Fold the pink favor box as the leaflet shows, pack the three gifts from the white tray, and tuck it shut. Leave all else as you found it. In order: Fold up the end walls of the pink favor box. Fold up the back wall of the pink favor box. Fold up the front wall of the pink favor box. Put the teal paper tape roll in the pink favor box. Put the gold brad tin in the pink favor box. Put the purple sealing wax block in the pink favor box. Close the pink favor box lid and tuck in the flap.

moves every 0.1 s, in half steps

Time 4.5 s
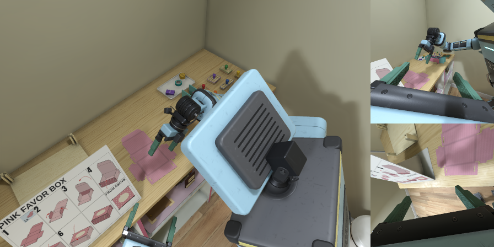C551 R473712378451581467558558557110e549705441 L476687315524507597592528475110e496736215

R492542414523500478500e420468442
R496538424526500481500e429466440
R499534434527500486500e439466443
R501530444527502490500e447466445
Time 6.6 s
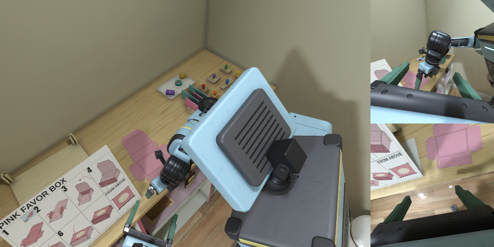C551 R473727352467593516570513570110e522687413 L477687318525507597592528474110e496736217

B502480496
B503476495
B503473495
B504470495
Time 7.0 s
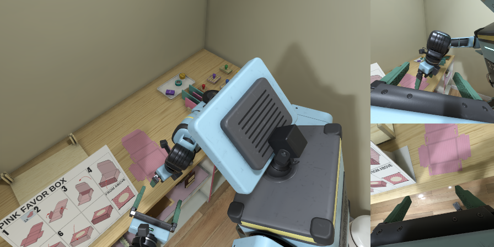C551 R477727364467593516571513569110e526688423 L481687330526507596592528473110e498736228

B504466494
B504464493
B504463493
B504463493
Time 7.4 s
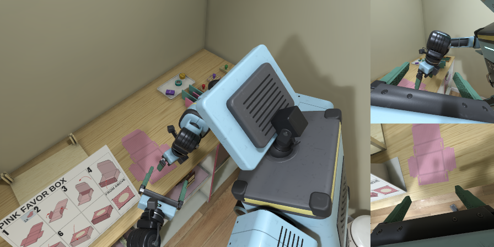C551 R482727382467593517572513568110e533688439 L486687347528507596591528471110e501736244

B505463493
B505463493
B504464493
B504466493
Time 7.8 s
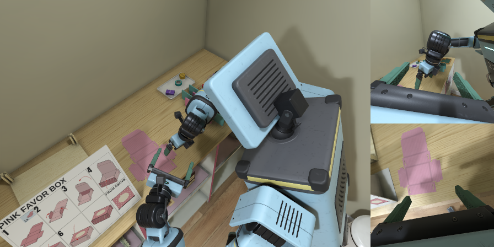C551 R488727399468593517574513566110e540688456 L491687364530507595591528469110e504736262

B504469494
B503471495
B503475495
B502479495
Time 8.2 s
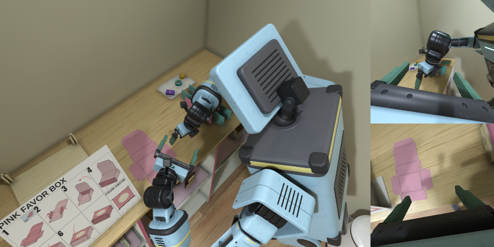C551 R494727412468593518575513565110e547688468 L496687377532507595590528468110e507736275

B502483496
B501487498
B501492499
hold
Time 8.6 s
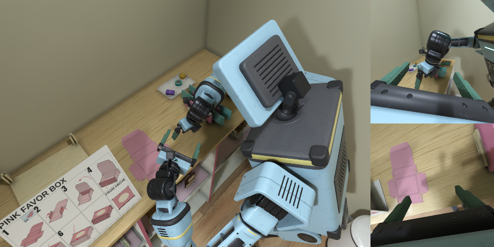C551 R496727418468593518575513565110e550688474 L498687383532507594590528467110e509736281

hold
R499502498500500500460 L496508501496500498460
R496510501500500497460 L486542520476496494460
R493520504499500496460 L476578539454490490460
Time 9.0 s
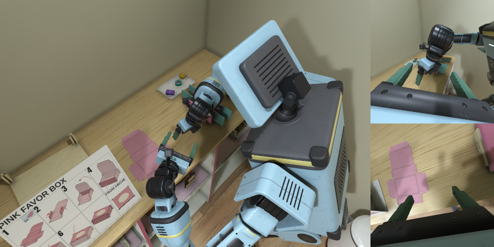C551 R495728417469593518575512565089e550688474 L496693385531517594591522466087e507734281

R490524504499500496460 L467594542444486487460
R491524502499502496460 L462596536444482487460
R491524502499502496460 L460594527445476492460
R491524502499500496460 L456588517445474495460
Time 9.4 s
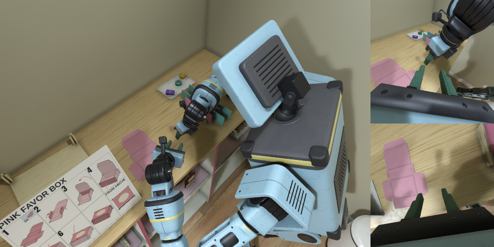C551 R493733418472595518576510564039e549691473 L487713393520552583597502475030e499724283

R491522505499500496460 L451582508446470496463
R491522505499500496468 L449576502451466498500
R491524502500500494500 L448568495453462501500
R491524502 L444560487454460505500
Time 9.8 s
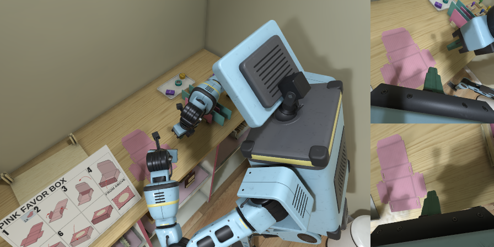C551 R491738418476596518577507564000e549693472 L476728393502578562600497502000e493720290

R491524502500500497500 L440550480457458508500
R490522504499500496500 L439544476459456511500
R491522502499502496500 L438532471465454514500
R491524502499502496500 L437524467469454519500
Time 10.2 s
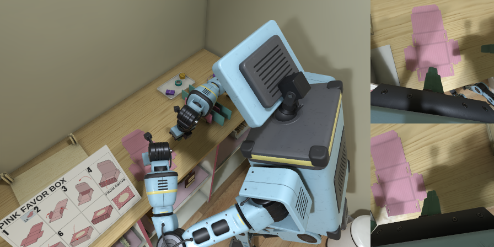C551 R489743419479596517577505563000e548695471 L463737387477591535593511534000e489717297

R491524502499500496500 L439514463470452523500
R491522502499500496500 L440506462473452524500
R491522505499500496500 L441506466474458522500
R490524504500500494500 L444514472476464518500e484478530
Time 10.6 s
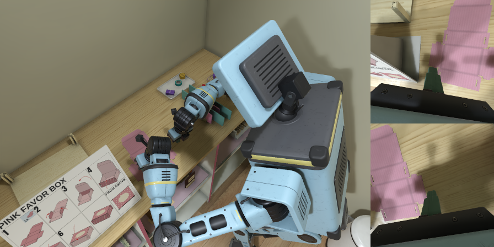C551 R487748420483597517577503563000e548697469 L449739380455589505574534558000e486715303

R491524502 L448534489476474505500e480468538
R491522502499502496500 L453554504476484494500e484478551
R490522504499502496500 L456566514475492487500
R491522502499500496500 L459568517476494484500
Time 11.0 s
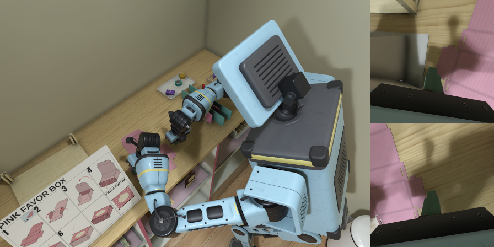C551 R485753420486598516578500563000e547700467 L439750381460590483569542559000e483711314

R496514501 L476542512485496489500
L494514505
hold
hold
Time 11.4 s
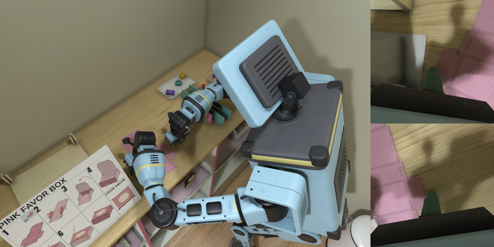C551 R485754420487598516578500563000e547700466 L437754382463590479569542559000e482711320

R498500501
hold
L500502503
hold
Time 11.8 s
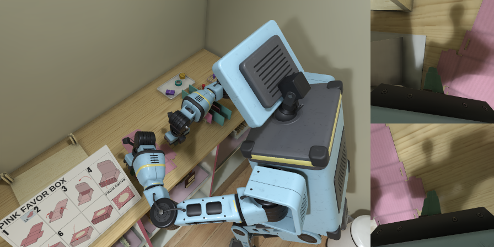C551 R485755421487598516578500563000e547700466 L437754382463590479569542559000e482711320

hold
hold
R496522498 L485514497
R492540497 L474528494
R492542497 L479532494
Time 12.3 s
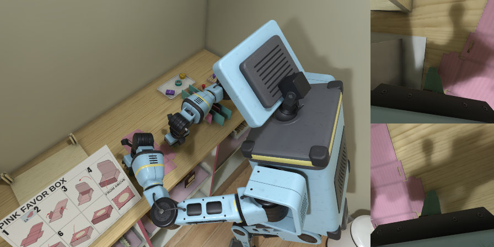C551 R484759420487598516578500563000e547703465 L434757382463591479569542558000e483712321

R494526500 L493524498
R499514498 L501512502
hold
hold
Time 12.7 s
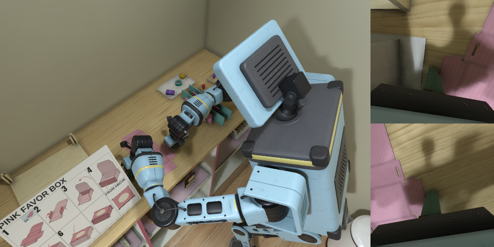C551 R483761420487598516578500563000e547704464 L433759381462590479569542558000e483713321

R495506494 L505504506
R489504491 L511502509
R488502489 L512502511
R489500491 L509500508
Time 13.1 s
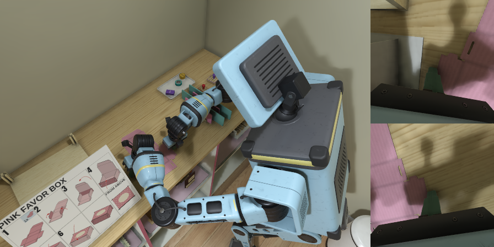C551 R482761419487598517578499563000e546704462 L435759383463590479569542558000e483713322

R493492495 L505492506
R496484498 L505484506
R502484506500496500500 L512484511504498499500
R507492515500494500500 L522494516507496496500
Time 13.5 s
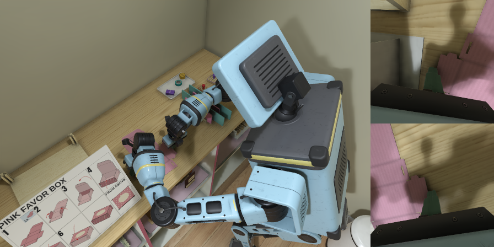C551 R482759420488598517577499564000e546702462 L436757383463591480569541560000e483712322

R512498526502492499500 L530500519509494495500
R517498535502490499500 L537500524512490495500
R521496543503488497500 L543500529515488493500
R523496548503486497500 L550500533516488494500
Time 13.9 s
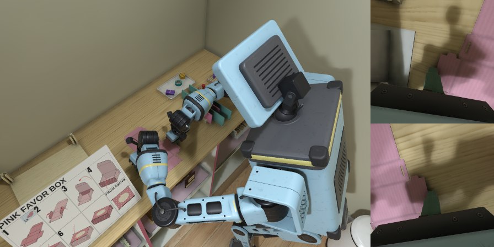C551 R486759428488598518572496570000e549702470 L444757388468593485565533568000e484714322

R525498550503484497500 L554500535516488494500
R527498553503482495500 L557500538519486494500
R529498555503482495500 L558500540522486494500e503508500
R527498553505484496500 L560500538522486494500e501504502
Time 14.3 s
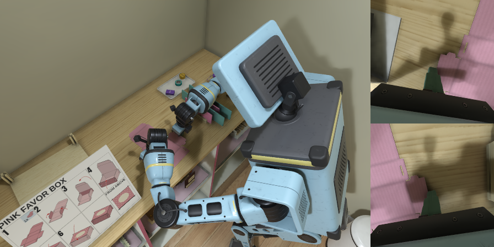C551 R492759440490597520562491578000e555701480 L455757395472596495559522578000e485717322

R527498553505484496500 L561500540518484493500e505510509
R526496554505484496500 L561500540516484491500
R525498550503484497500 L557500541516486491500
R522498544504484499500 L554500538515488493500
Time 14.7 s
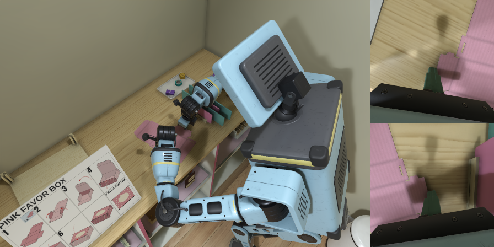C551 R498759452490597523553486584000e562699488 L467758402477597502551510586000e486720324

R520498538504486499500 L549500535512488492500
R516498534503488497500 L545500530512490492500
R512498526502490499500 L535500525510492494500
R510500518500492500500 L527500522509494495500
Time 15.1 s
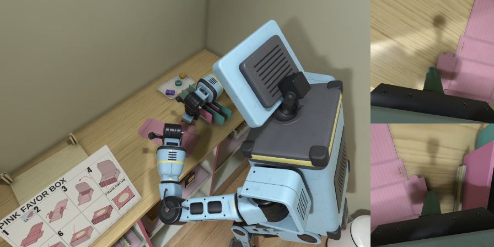C551 R502759459489596525546483587000e567698494 L475758407481598507545502589000e488723327

R506510510500496500500e507494508 L517500514
R501520502e501502502
R500516497
R499506496
hold
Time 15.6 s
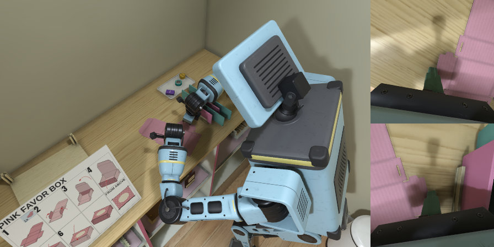C551 R502761460489596525545482588000e568698495 L476758408481598508544501590000e488724328

hold
R499504496 L502488509e493484504
R497502497 L503476513e485470507
L507468518e488470513
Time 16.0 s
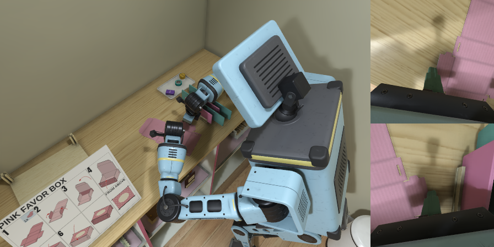C551 R502761460489596525545482588000e568698495 L476755409481598508544501590000e487721329

L511472522504500499500e490472516
R499502498 L512478526510500496500e491478508
R500502500 L511488528515502493500e494490500
L513498531518502490500e502504496
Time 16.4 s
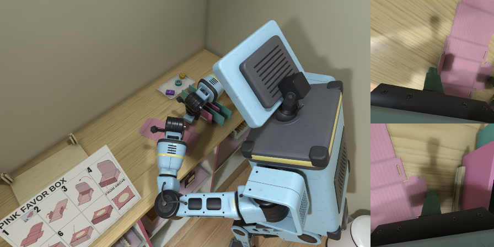C551 R502761460489596525545483588000e568698495 L479751414485598515545493589000e485717330

L513500534521502490500
L516502534523502490500
L517506535526502488500
L514512535525502486500
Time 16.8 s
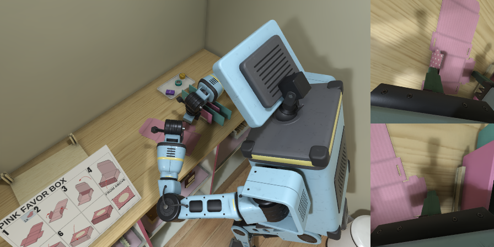C551 R502761460489596524545483588000e568698495 L482751421493594532545474586000e487721329

L515520532524502488500
L514526528523502490500
L508530522521502490500
L506530516516502491500
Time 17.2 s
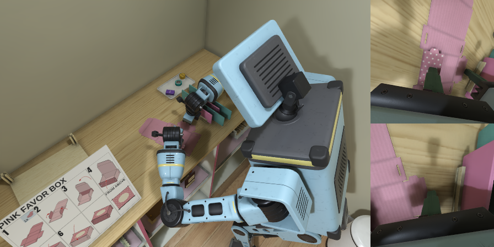C551 R502761460489596524545483588000e568698495 L485757427502589546543457580000e490727326

L504530507512502495500
R499502498 L503520503
R497500497 L501516502
R496492495 L501516502499500498500
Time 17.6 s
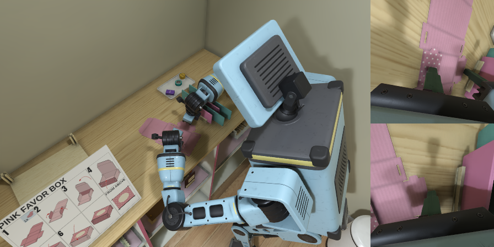C551 R502761460489596525545482588000e568698495 L485758427503586550543453577000e491729324

R498482494
R496474493493498504500
R495472488485498507500
R491470484481498509500
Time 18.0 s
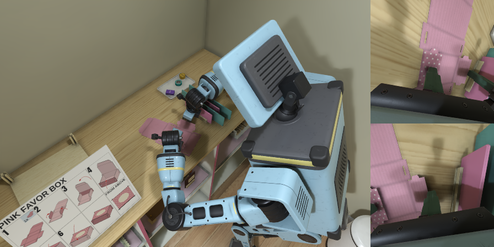C551 R502756459486597519545489589000e569697496 L485758427504586551543453577000e491730324

R489472478481498509500
R486480475478496511500
R485488471472496514500
R483498465471496512500
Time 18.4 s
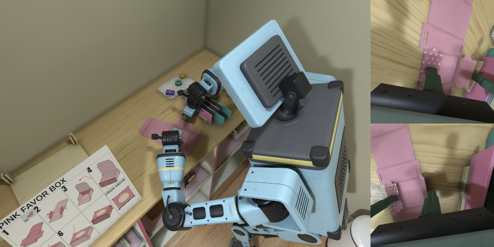C551 R499752454478597502543508590000e573697499 L485758427503586551543453577000e491729324

R477504459474496512500
R476506457472498514500
R479514460469498513500 L500510500497500500500
R481526466469496513500 L496488493496500501500
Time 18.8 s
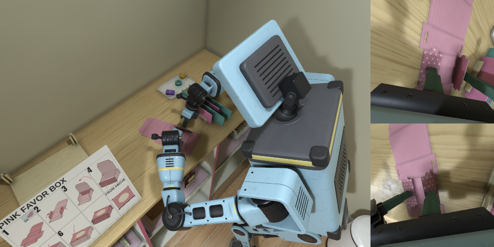C551 R495754445469593481539531587000e575703499 L485758427504586550543453577000e491729324

R482534470472496514500 L493460485494500502500
R489538478478498511500 L490438482493500504500
R494534487485498507500 L491436484491502505500
R499524496493498504500 L486452483491510505500
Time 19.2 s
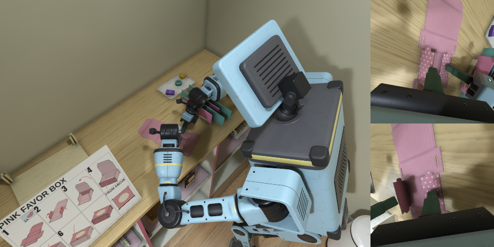C551 R493760441463587467534546582000e579711499 L483746424501589545546459579000e488724325

R500516500497500500500 L476468481492520507500
R500514500 L466482476494530508500
L463488476494534508500
L461490473494534508500
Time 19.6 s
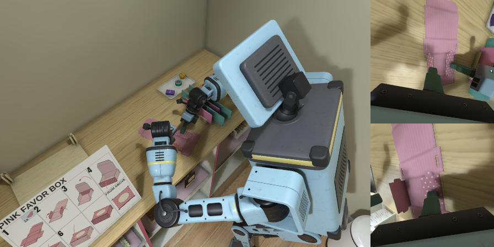C551 R492760441463586466534547582000e579712499 L476742418505592540564466569000e485718324

L462490475494536508500
L465494478494536508500
L468498485494536508500
L471500494495534510500
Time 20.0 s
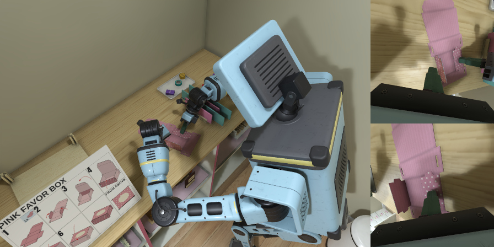C551 R492760441463586466534547582000e579712499 L469741414509594534582474551000e483713323

R501510502 L474504501494534508500
R506488510505500496500 L477508510492536509500
R512462524509500495500 L479510516494536511500
R517448538516502494500e502452517 L483510517494534511500
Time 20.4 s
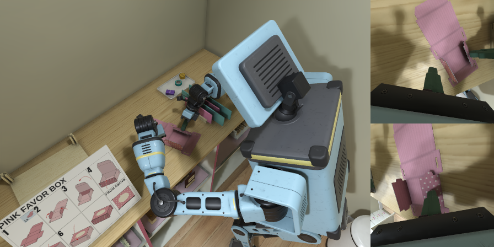C551 R494755444465589470536542583000e580709500 L464743416510596526594482528000e482709329

R521452543522504492500 L483510517495534510500
R514456525520502493500 L482510519495534510500
R503458503514502498500 L480512517492534509500
R491470484510502505500 L480510517494534511500
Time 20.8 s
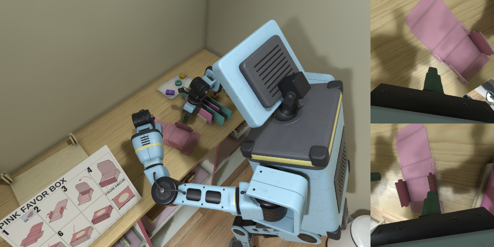C551 R496746448466593483538530587000e579700502 L460745420509598518599490504000e483706338

R488484474508502509500 L480510517494536511500
R487494469508502509500 L480512517494536511500
R485494468509502511500 L482514519492534509500
R484498469511502509500 L483518520492534509500
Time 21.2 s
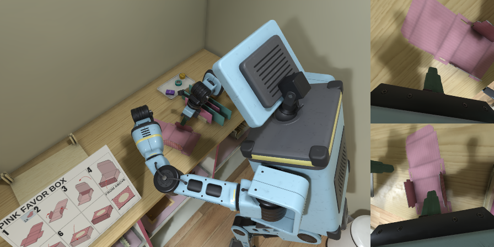C551 R493744441459591489538527588000e574699499 L456747424506599511597496478000e484703347

R486500472514504507500 L484522522489532509500
R488506474518504503500 L488532523488532510500
R488510476523504499500 L491534526485530510500
R487518479526506496500 L493524517491518508500
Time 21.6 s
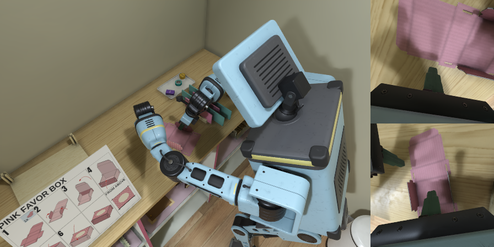C551 R490745436458591503540515590000e566698493 L454754429501600500590499457000e489700359

R490522482524506495500
R493530485522504494500
R494536490516504497500
R498544494509502498500
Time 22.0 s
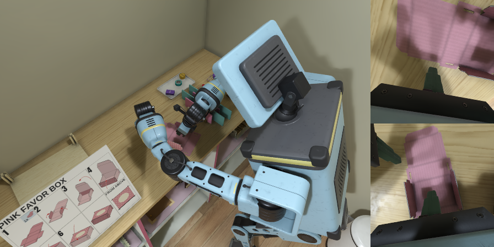C551 R489752433461591518544501590000e558699485 L454754429500600501590500456000e490700360

R500546497e494514490
R500530500502500499500e498508494
R500510500e499502498
hold
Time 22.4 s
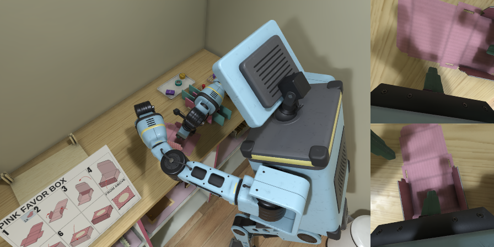C551 R489758433462591519544500590000e558701483 L454754430500600501590500456000e490700360

hold
hold
hold
R500502500500500500540 L501510502
R498506501500500500540 L503520503499502498500
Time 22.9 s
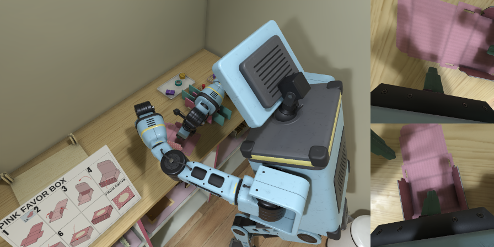C551 R489757433462591519544500590000e558701483 L454755430500600501590500456000e490701360

R498508501500500500540 L503524503
R497506500500500500540 L503522503
R499506498500500500540 L503522503
R500508500500500500540 L501520502
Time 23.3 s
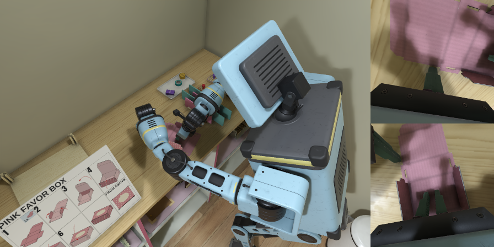C551 R488759433462591519543500590022e557702483 L454760430501600500590499456000e491703362

R498516501500500500540 L500512500
R498522501500500500539
R500518500 L500508500500500500500
R501518504
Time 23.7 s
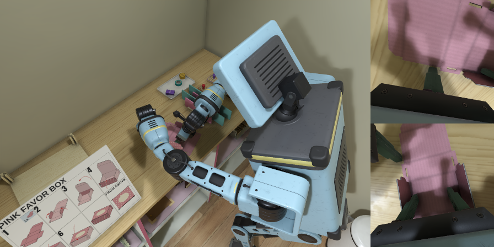C551 R488760432461590519543500590074e557703482 L454760430500600500590500455000e491703362

hold
hold
L508506501
L515504503
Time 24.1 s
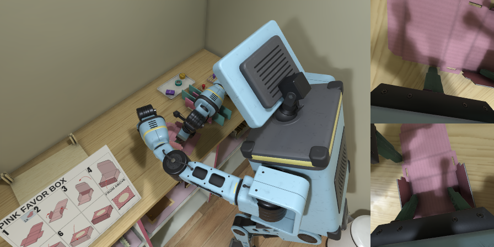C551 R488760432461590518543500590074e557703483 L455760430499600500590501456000e491703362

L521502500
L521500497
L513494497
L511486498
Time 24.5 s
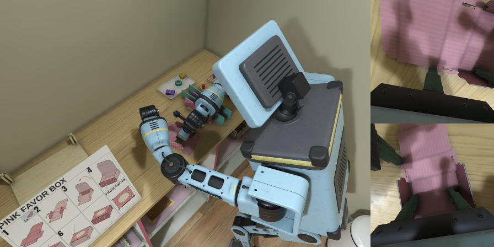C551 R488760432462591518543500590075e558703483 L458760430499600500590501456000e490704359

L511480501503502495500
L511480501511502491500
L514478498518502487500
L517478498522500486500
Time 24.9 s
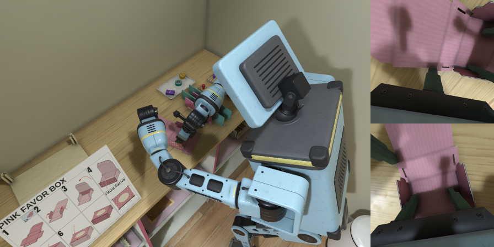C551 R488760432462591518543500590075e558703483 L459755429504599510590501456000e487704353

L519480497525500486500
L521482497525502486500
L523486496524502485500
L524490495521500487500
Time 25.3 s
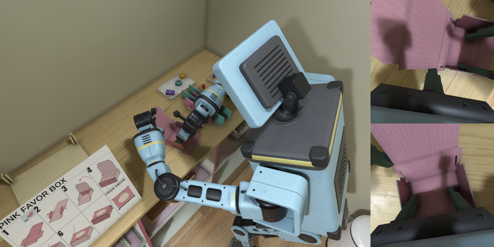C551 R488760432462591518543500590075e558703483 L463751428513595528590501456000e484708342

L527496495515500490500
L529500494509502492500
L529504494508502493500
L522504494508500493500
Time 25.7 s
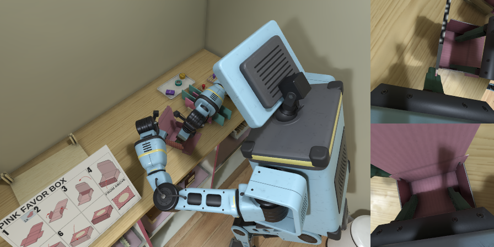C551 R488760432462590518543500590075e558703483 L468750426517592535590501456000e484712335

L516502494
L515502495
L510504496
L503504497502502499500
